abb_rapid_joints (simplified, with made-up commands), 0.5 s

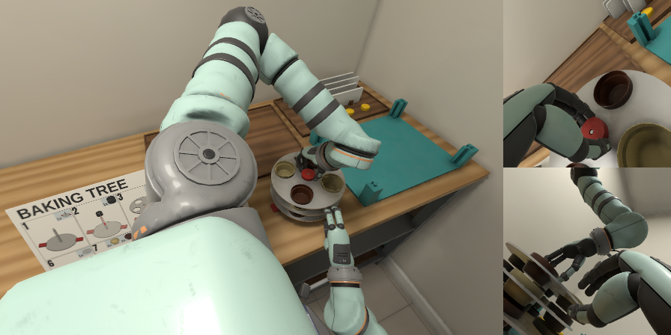R joints 46 2 -92 80 -74 -48 143, 298 264 105, 40 82 -41, 18 37 91, 23, tips 12 21 105, 18 57 105, 4 57 105. L joints 76 81 -101 126 -152 117 -53, 326 393 120, 1 0 -100, 18 -98 0, 30, tips 16 -17 104, 17 -60 105, 3 -61 105. Torso joints 364. Base. Head 67 48. Camera 37 74 612, 24 61 -75, 92 -39 -3
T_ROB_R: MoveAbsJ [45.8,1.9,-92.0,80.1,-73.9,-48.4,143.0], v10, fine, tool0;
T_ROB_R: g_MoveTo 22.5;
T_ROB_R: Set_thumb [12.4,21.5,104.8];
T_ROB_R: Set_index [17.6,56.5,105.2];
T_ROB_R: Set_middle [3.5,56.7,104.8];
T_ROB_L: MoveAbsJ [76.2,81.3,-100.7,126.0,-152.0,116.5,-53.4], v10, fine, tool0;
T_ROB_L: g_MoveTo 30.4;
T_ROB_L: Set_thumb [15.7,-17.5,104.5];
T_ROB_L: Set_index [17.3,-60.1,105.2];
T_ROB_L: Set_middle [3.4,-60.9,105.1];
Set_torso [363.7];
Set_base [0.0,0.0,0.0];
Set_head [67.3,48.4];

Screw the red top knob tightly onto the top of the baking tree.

T_ROB_R: MoveAbsJ [45.8,2.0,-92.0,80.2,-73.9,-48.4,143.0], v10, fine, tool0;
T_ROB_R: g_MoveTo 22.2;
T_ROB_R: Set_thumb [12.3,21.6,104.8];
T_ROB_R: Set_index [17.5,56.4,105.0];
T_ROB_R: Set_middle [3.6,56.9,104.9];
T_ROB_L: MoveAbsJ [76.1,81.4,-100.7,126.1,-152.0,116.2,-53.7], v10, fine, tool0;
T_ROB_L: g_MoveTo 40.4;
T_ROB_L: Set_thumb [12.6,-12.9,104.6];
T_ROB_L: Set_index [17.4,-65.6,105.1];
T_ROB_L: Set_middle [3.7,-66.1,105.2];
Set_base [-0.1,0.0,0.0];
